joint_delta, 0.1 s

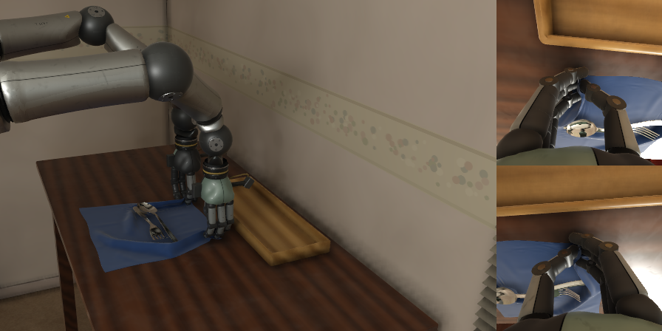R joints 99 7 -125 74 -59 17 -113, 597 -60 19, 1 0 -100, 3 -100 0, 0, tips 0 -9 145, 23 -5 144, 0 8 147, -23 -1 144. L joints 100 18 -125 81 -59 14 -115, 595 142 18, 0 0 -100, 3 -100 0, 0, tips 0 8 145, 23 4 144, 0 -8 147, -23 0 145. Torso joints 724. Base. Camera 156 -1133 649, 41 84 -37, 90 -43 4

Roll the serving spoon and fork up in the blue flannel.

R498499498497501500499500t500514494i500499500m500489496r500498499 L497499499497501500499500t500486494i500501500m500510497r500502499 B500500500
